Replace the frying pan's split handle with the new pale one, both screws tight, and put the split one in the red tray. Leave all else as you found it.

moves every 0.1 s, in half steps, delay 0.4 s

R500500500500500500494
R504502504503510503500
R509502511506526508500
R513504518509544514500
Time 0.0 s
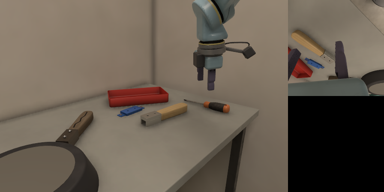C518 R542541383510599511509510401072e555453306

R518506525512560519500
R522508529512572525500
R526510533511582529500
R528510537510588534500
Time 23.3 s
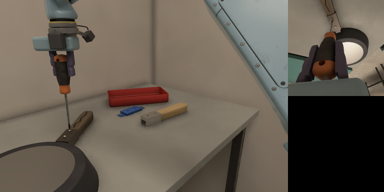C518 R447529375500600500596500473031e519474336

R492500485499602501500
R488500486500602500500
R487500488500602500500
R484500491500600500500
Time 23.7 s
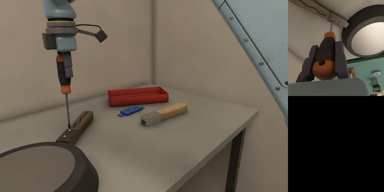C518 R447529371500600500553500415031e518471330

R486498495501602501500
R483500498501604501500
R483500501500606500500e480510495
R483500503500606500500
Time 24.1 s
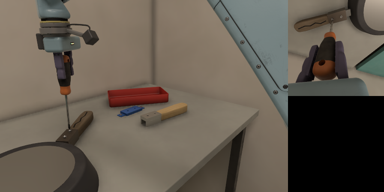C518 R445529368500600500479500402031e515471326

R483500506500608500500
R485500510499612501500
R488500516499612501500
R491500516500610500500
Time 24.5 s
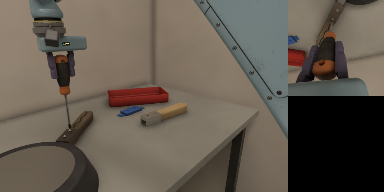C518 R441529368500600500417500445031e511472323

R492498517500614500500
R498500520500616500500
R503500520501616501500
R506500517501616501500
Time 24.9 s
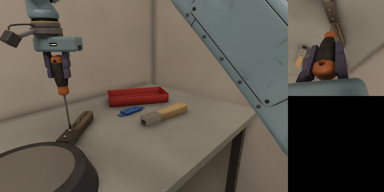C518 R438529370500600500403500524031e505475322

R509500517500614500500
R512500514499602501500
R509500508500566500500
R506504503500528500500
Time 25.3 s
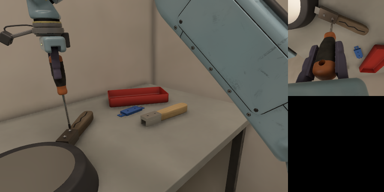C518 R438529374500600500456500590031e500478321

R501512501
R499514499500488500500
R491508492500444500500
R490506488499406499500
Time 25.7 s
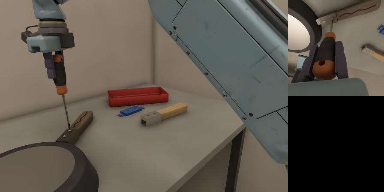C518 R440529377500600500515500599031e498479319

R490506485499390499500
R494506483499388499500
R497506480499384499500
R501506482499386499500
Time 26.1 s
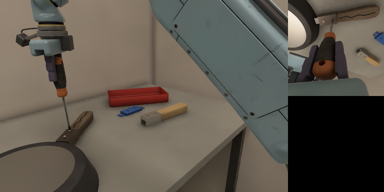C518 R439530376500600501489499599031e498478319

R505506483500386497500
R508506483500386497500
R512506487500384497500
R515506490500386497500
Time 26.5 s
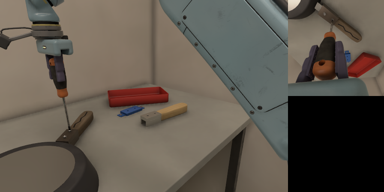C518 R438530372500600500419499559031e502477321

R518506492500386497500
R518506495501388499500
R518506501501392499500
R519506504501390499500
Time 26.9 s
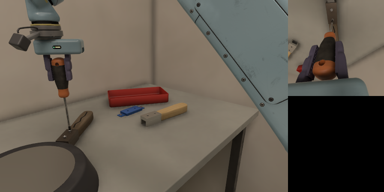C518 R440530369500600500402500480031e506474322

R517506508501390499500e525496523
R514506511501394499500
R513506512500392500500
R510506515500396500500
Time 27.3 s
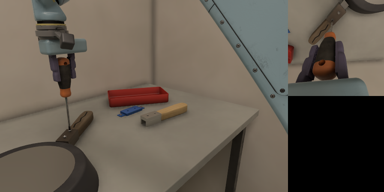C518 R444530368500600500448500414031e512471324

R506506517501396499500
R503506517500394500500
R502506518500398500500
R498506517500402500500
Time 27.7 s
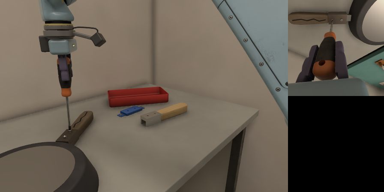C518 R447530370500600500523500403031e517471328

R495506517500398500500
R493506516500402500500
R495506509500438500500
R496506504499474499500
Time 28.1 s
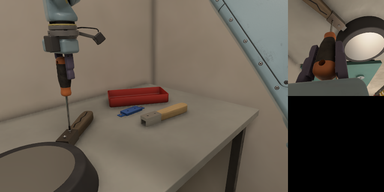C518 R448530373500600500583500445031e519472333

hold
hold
R501498499500504500500
R501490499500514500500
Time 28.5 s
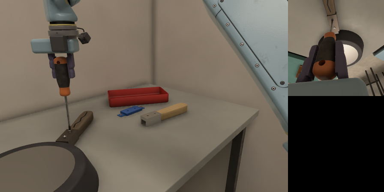C518 R447530376500600501600500497031e519475337

R504488493499546501500
R507494487499580501500
R505498483500598500500
R502498483501600501500
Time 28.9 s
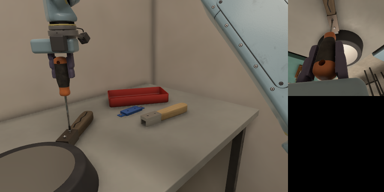C518 R447530376501600500600499495031e519475337

R499500483501600501500
R495500485500600500500
R492500485500598500500e490498485
R491500486500600500500e488498486
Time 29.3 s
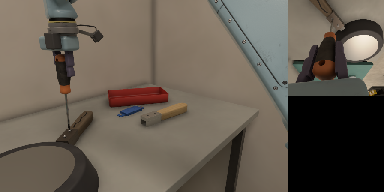C518 R448529373500600500580500440031e519473333

R488500489500602500500
R484498491500602500500
R483500492500606500500
R483500498500604500500
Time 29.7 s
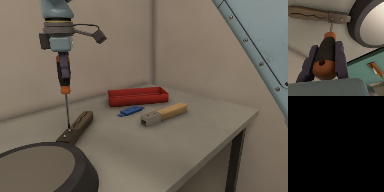C518 R447529369500600500518500402031e517471328

R483500501500606500500
R482500505500608500500
R483500506500608500500
R485500510501608501500
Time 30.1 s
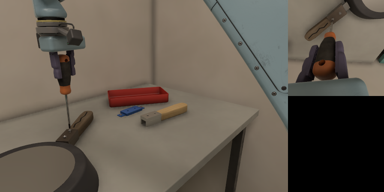C518 R443529368500600500444500417031e513471325

R489500514501610501500
R491498516499610501500
R493500519499612501500
R498500520500614500500
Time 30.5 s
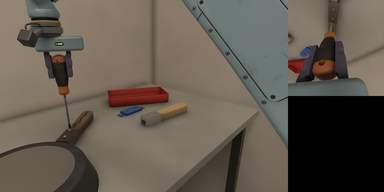C518 R439529369501600500401501484031e508473322

R502500518500614500500
R506500517500616500500
R510500518500614500500
R512500514501602501500
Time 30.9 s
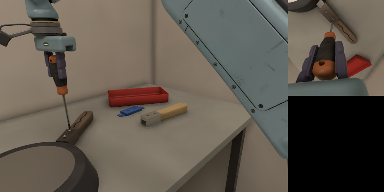C518 R438529372500600500422500562031e502476321

R509500508501566501500
R504504501500526500500
R501510501500510500500
R499514499500488500500
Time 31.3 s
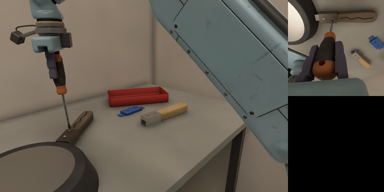C518 R439529376500600500496500600031e499478320

R493508493500444500500
R490506488499406499500
R490506485499388499500
R492506482499384499500
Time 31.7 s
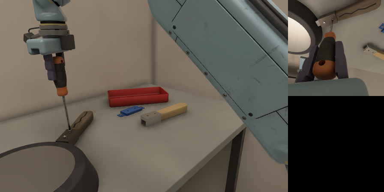C518 R440530377500600500516500599031e498478318

R497506483499386499500e520492514
R501506482499384499500e523490513
R505506483499386499500e523488511
R508506483500388497500e521488506
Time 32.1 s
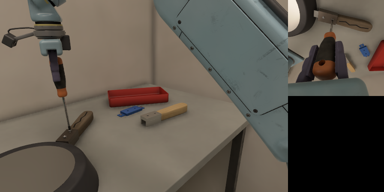C518 R438530374500600501451499587031e500477320

R511506486501384499500e524488506
R514506488501384499500e527488509
R517506494500388497500
R517506497501390499500
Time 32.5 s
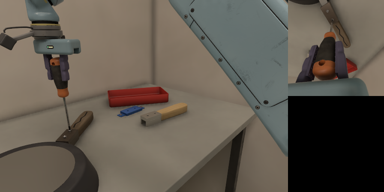C518 R438530370500600500402500521031e504475322

R520506499501390499500
R519506504501392499500
R517506508501392499500
R514506511501392499500
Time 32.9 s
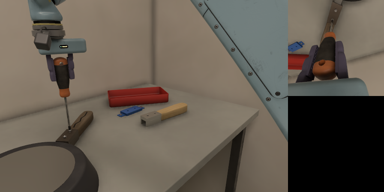C518 R441530368500600500419500441031e510472324

R513506512501394499500
R510506515500394500500
R508506518500396500500
R505506518500396500500
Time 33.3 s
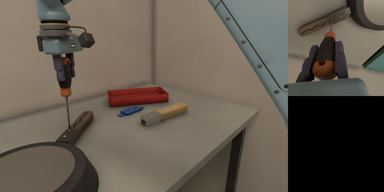C518 R445530368500600500485500401031e515471326

R501506517500398500500
R498506517500398500500
R493506516500400500500
R493506516500404500500
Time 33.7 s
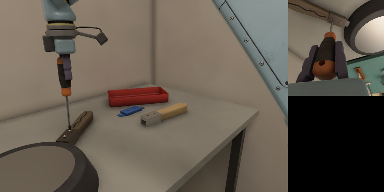C518 R448530371500600500558500419031e518471330

R493506510500436500500
hold
hold
hold
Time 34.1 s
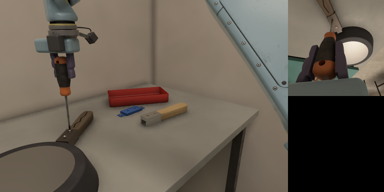C518 R447530375500600501598500479031e519474335

R500498500499502501500
R501490499499512501500
R504488493500546500500
R507492487500582500500
R504500484500596500500
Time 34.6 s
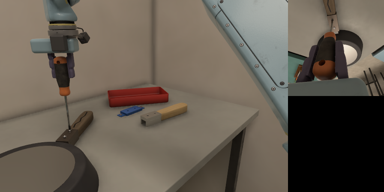C518 R447530376500600501600500498031e519475337

R502500483500600500500e501488482
R499500483501602501500
R495500485501600501500
R492498485500598500500
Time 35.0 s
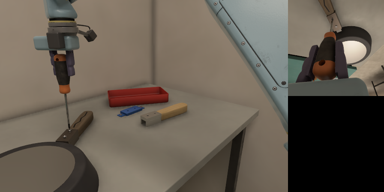C518 R447529374500600500594500465031e519473334

R491500486500600500500
R488500489500602500500
R484498491500602500500
R481500493500604500500
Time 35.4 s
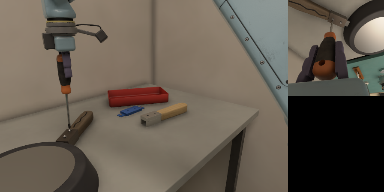C518 R447529371500600500544500410031e518471330

R484500496501604501500
R483500501501606501500
R482500505499604501500
R482500508499606501500
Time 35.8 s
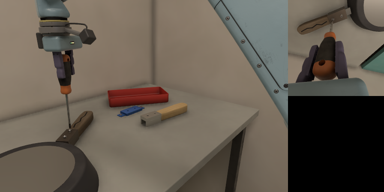C518 R445528368501600500470500405031e514471326

R486498512500610500500
R488500513500612500500
R491502516500610500500
R495500517500612500500
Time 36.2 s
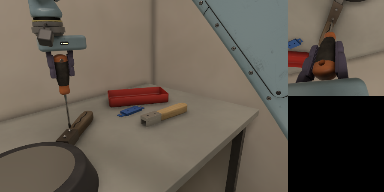C518 R441529368500600500411500454031e509472323

R499500518500614500500
R501498520501618501500
R505498518501614501500
R510500515500614500500
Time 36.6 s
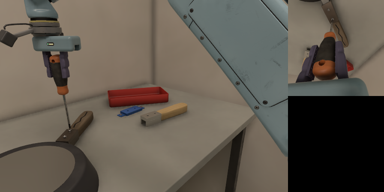C518 R438529371500600500406500535031e504475322

R512500514499602501500e497502497
R509500508501564501500
R504504504500530500500
R500510500500510500500
